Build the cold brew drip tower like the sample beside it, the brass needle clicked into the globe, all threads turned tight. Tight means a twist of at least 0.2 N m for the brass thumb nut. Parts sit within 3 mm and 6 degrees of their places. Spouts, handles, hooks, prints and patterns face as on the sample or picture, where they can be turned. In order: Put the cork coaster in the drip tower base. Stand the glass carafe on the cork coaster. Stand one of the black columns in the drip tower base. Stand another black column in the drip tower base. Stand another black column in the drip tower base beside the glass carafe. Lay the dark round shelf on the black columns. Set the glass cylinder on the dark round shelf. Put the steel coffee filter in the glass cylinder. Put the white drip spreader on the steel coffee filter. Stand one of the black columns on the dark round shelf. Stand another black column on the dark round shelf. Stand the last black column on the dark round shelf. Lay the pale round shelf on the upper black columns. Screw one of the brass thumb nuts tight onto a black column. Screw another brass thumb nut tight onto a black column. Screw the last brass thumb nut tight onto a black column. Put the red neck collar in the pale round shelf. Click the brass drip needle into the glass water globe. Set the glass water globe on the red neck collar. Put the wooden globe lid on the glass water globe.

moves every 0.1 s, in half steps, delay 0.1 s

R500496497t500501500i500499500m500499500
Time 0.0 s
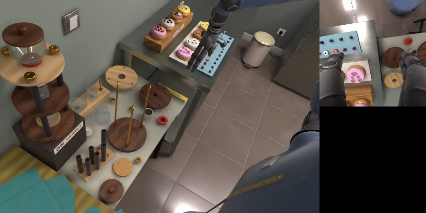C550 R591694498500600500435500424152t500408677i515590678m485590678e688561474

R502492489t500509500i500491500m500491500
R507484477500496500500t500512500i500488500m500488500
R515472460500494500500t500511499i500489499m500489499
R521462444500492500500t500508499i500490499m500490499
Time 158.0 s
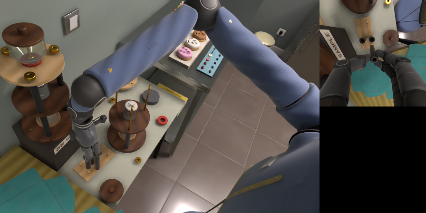C550 R470704362502600497563497423008t500484676i515515678m485514678e553586427

R517398491e526436492
R518398495
R521398500500500497500
R523396502
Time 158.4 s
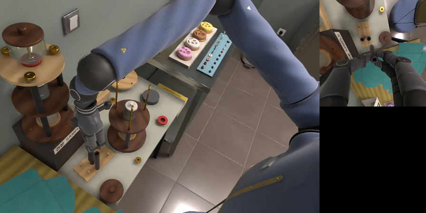C550 R474682361502600497563496423008t500484676i515515678m485514678e560572427

R526400510e542432492
R528404517e554412484
R533408527e565404478
R536410538e569418489
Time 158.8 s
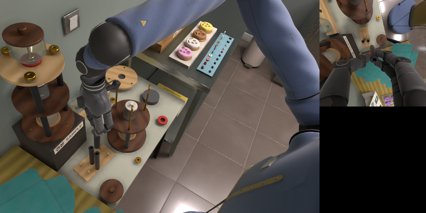C550 R480660366502600497563496423008t500484676i515515678m485514678e573553424

R541418550e566444511
R541428562e562460524
R543436569e562466527
R547440570e574450510
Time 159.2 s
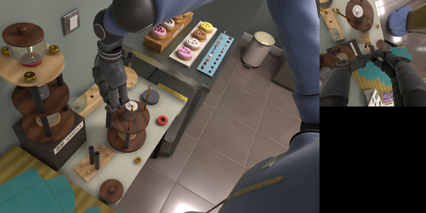C550 R490644379502600496563496423008t500484676i515515678m485514678e589542429

R550440567e578446500
R553440561e571460508
R551456554e558476517
R545478543
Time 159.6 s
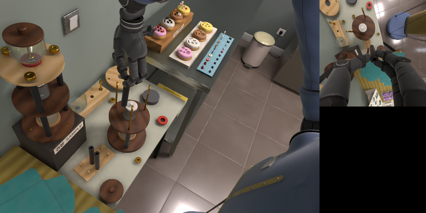C550 R502632394502600496563496423008t500484676i515515678m485514678e607532432

R528504523
R509522505
R500520494
hold
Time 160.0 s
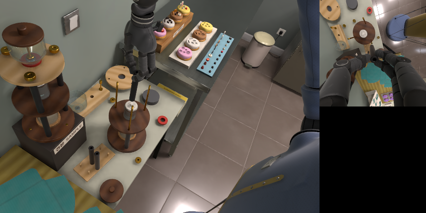C550 R505635397502600496563496423008t500484676i515515678m485514678e610533435

R501498496501500499500
R503496497
hold
hold
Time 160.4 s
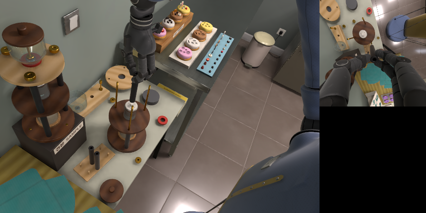C550 R505635397503600497563496423008t500484676i515515678m485514678e609533435

R503510503
R506524505499500499500
R506528505
R503526503
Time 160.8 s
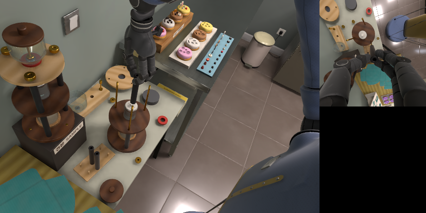C550 R506639398504600496563495423008t500484676i515515678m485514678e609535437

R503522497
R501518496
R500514497
R500514497e493506502
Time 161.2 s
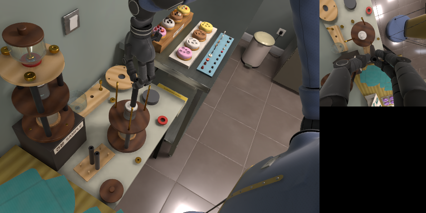C550 R506644399504600496563495423008t500484676i515515678m485514678e607538440

R500514497
R501512496
R501508496
hold
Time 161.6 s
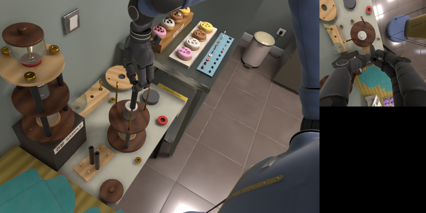C550 R506648399504600496563495423008t500484676i515515678m485514678e607539441

hold
hold
R500512497
R500530497
R500548497
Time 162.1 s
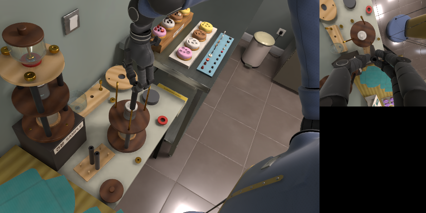C550 R506649399504600496563495423008t500484676i515515678m485514678e606540441

R500558497
R500564497e475534518
R501564496i500493497m500496498e475532515
R501564496500500500500e475536518
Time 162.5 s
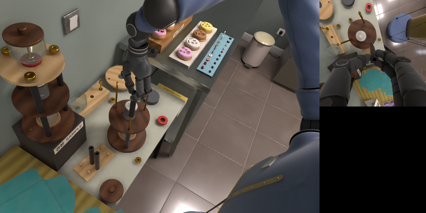C550 R506664399504600496563494423008t500484676i515515678m485514678e600548446

R500564497e474538520
R500564497e475538518
R501558499
R501544499
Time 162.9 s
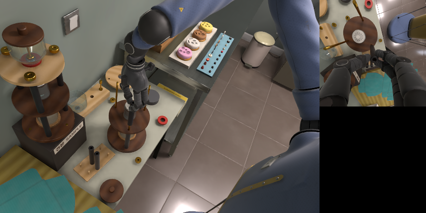C550 R506679399504600496563494423008t500484676i515515678m485515677e595555450

R500530497
R501522496
R500516497
R500508497
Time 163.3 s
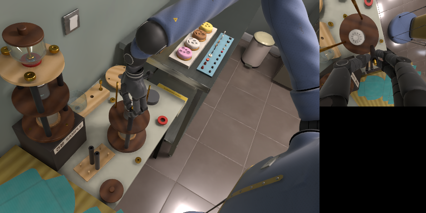C550 R506686399504600496563494423008t500484676i515515678m485515677e593559451

hold
hold
Rt500505498i500495498m500496499
Rt500502500i500498500m500499500
R500496497t500499500i500501500m500501500
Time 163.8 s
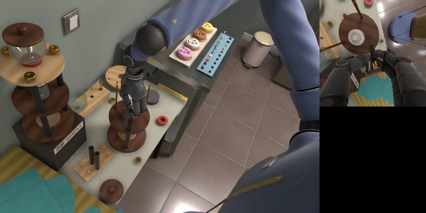C550 R506687399504600496563494423008t500484676i515515678m485515677e593559451

Rt500498500i500502500m500502500
Rt500497500i500503500m500503500
Rt500496500i500504500m500504500
Rt500494500i500506500m500507500
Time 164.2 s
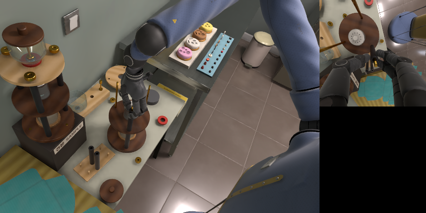C550 R506687399504600496563494423014t500481677i515518678m485518678e593559451

Rt500495500m500505500
hold
hold
Rt500499500
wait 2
R500482497t500498500i500502500m500502500
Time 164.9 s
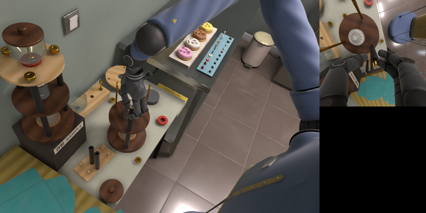C550 R506687399504600496563494423026t500475677i515523678m485523678e593559451

R500462497
R501438496t500499500e518468486
R501420496e524458479
R501410496e526456477
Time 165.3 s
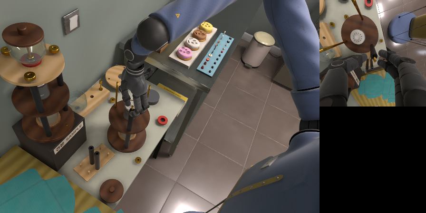C550 R506677399504600496563495423029t500474677i515525678m485525678e598552448

R498412496501496499500e523460475
R491436492501482499500e506468470
R482470487500472500500e488480468
R478498480500466500500
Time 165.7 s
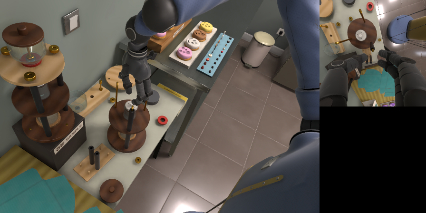C550 R505661398504600497570495429029t500474677i515525678m485525678e600544442

R477518474500464500500
R476530470500466500500
R477538469501466501500
R477544466501466501500
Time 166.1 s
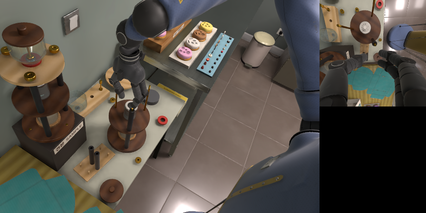C550 R500666393505600498586494450029t500474677i515525678m485525678e592545436

R476548464500464500500
R474552466499464501500
R473554465500466503500e453520474
R474554463500466503500e453518468
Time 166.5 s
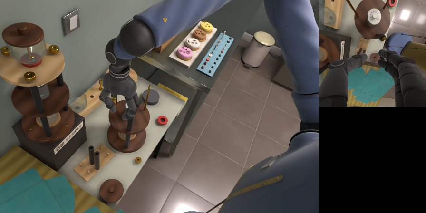C550 R494676387506600499596494472029t500474677i515525678m485525678e584548432

R473552465500466503500
R471554466500466500500
R471554466500466500500
R469554466500466503500
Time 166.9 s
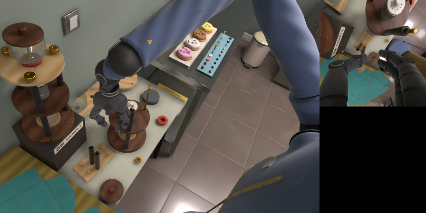C550 R488689380506600501600494499029t500474677i515525678m485525678e573553424

R469554469500466503500
R467554471499466501500
R467554471499466501500
R473562476500472503500e456536468
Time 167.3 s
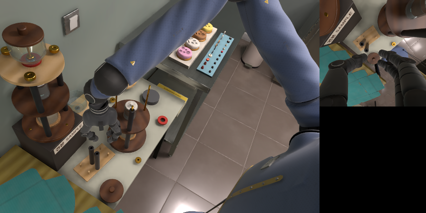C550 R481701373505600502597495525029t500474677i515525678m485525678e563559417

R481566483500480503500e462540479
R491552489e471550506
R498536496e479554527
R501516499500498500500e490534523
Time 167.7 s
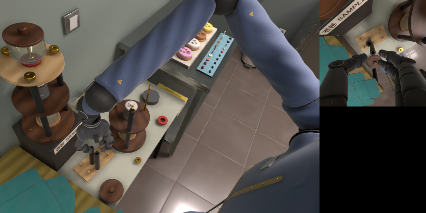C550 R476715369504600502591495540029t500474677i515525678m485525678e555568413

R503504500500498500500
hold
hold
R503508497
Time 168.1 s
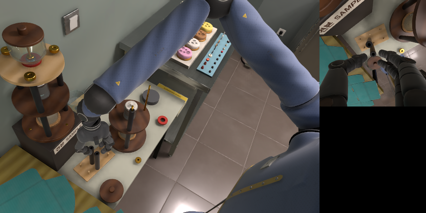C550 R476718370504600502591495541029t500474677i515525678m485525678e554572416

R503522497501500501500
R501532499
R501534499
R500530497
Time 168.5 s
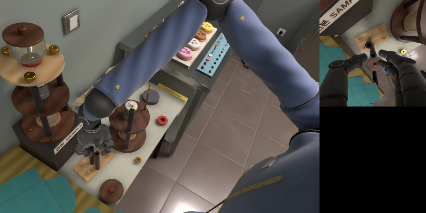C550 R476723370504600503591496541029t500474677i515525678m485525678e552576416

R500522497
R501510499
hold
hold
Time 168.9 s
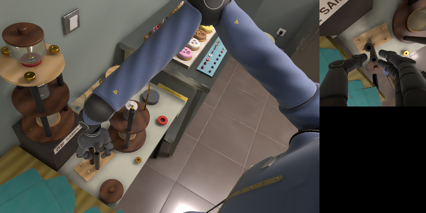C550 R476728370504600503591496541029t500474677i515525678m485525678e550578416

hold
R500498497t500505500i500495500m500496500
hold
Rt500505500i500495500m500496500
Rt500505500i500494500m500496500
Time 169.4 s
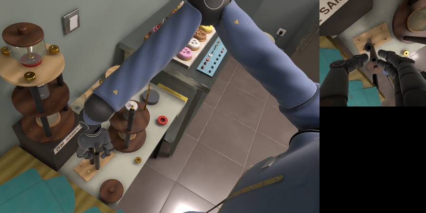C550 R476728370504600503591496541021t500478677i515521678m485522678e550579416

Rt500505500i500494500m500496500
Rt500505500i500494500m500496500
Rt500505500i500494500m500496500
Rt500501500i500499500m500495500
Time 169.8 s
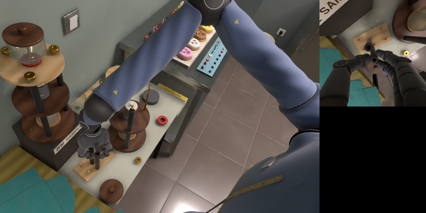C550 R476728370504600503591496541012t500483677i515516678m485518678e550579416

Rt500502499i500498499m500499500
Rt500505498i500496498m500498499
R501500499t500508497i500494498m500497498
Rt500506497i500496498
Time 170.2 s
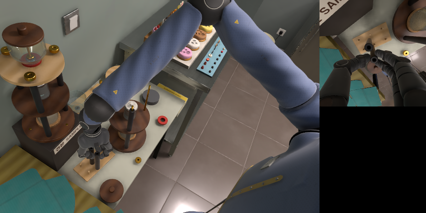C550 R476728370504600503591496541010t500483677i515514678m485517678e550578416

Rt500506498i500495498m500496499
hold
Rm500495499
Ri500494498
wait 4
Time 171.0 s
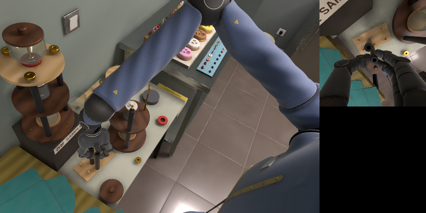C550 R476728370504600503591496541008t500485676i515514678m485516678e550579417

hold
Rt500507497m500495498
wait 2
R501482499
R501464499
R503450497
R504444498e518464495
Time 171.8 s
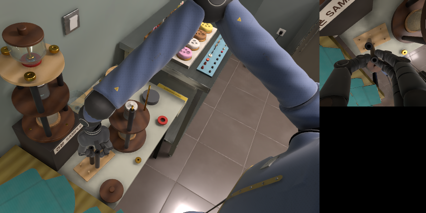C550 R476721370503600503591496541008t500485676i515514678m485516678e553574417

R513436501
R524428503500502500500
R543422509499504499500
R559420513500504497500t500508497m500494498
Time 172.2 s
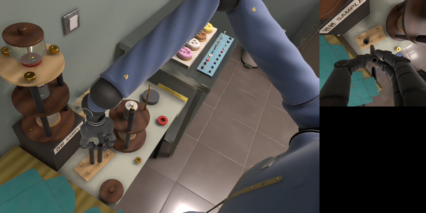C550 R482706371503600503592496540008t500485676i515514678m485516678e561563419

R563418514501504499500i500493498
R564418515501504499500e565444526
R565418518499504499500e569446528
R562420524500504497500e571450529
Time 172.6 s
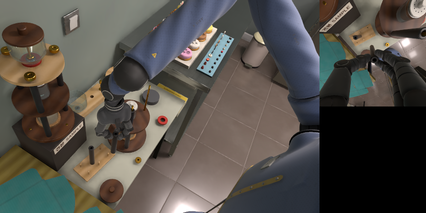C550 R496688375503600503593496537008t500485676i515514678m485516678e577550426

R558420528500504497500e572454527
R555422531500504497500e575456524
R553422540500504497500e578458524
R549422547500504497500e578462524
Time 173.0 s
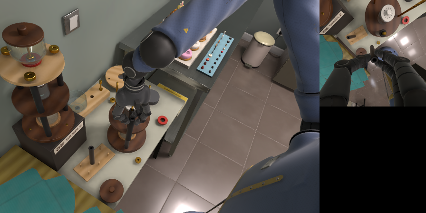C550 R509671383503600502594496534008t500485676i515514678m485516678e595539432

R543426557e576466520
R537430566500502497500e573470517
R532434569e569474516
R526434572e563476511
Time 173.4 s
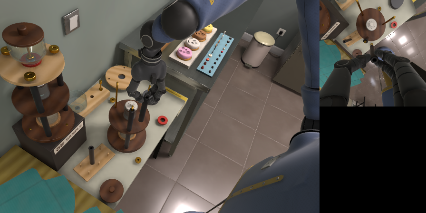C550 R517657395504600502594496532008t500485676i515514678m485516678e609533435

R522434574501502499500e558478504
R518432573501504499500e552478499
R515430570501506499500e545478492
R510428566501508499500
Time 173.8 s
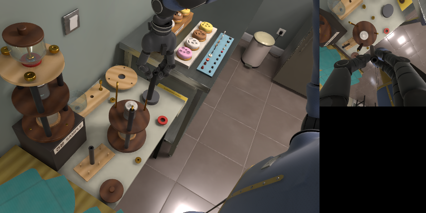C550 R522641414504600501595496530008t500485676i515514678m485516678e626527437

R506440559501508499500
R502460548501508499500
R500494527501506499500
R499520507
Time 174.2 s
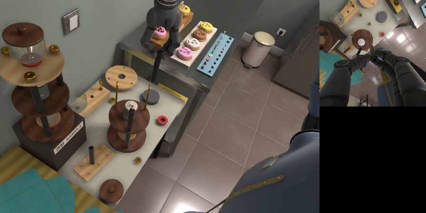C550 R523632425505600500597495525008t500485676i515514678m485516678e630525435

R499518499
hold
hold
hold
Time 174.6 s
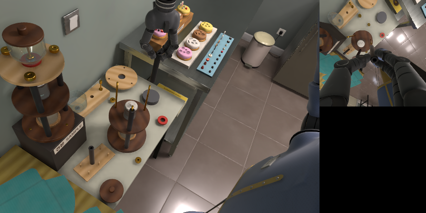C550 R523635426505600501597495524008t500485676i515514678m485516678e630526437

hold
hold
hold
R500498494
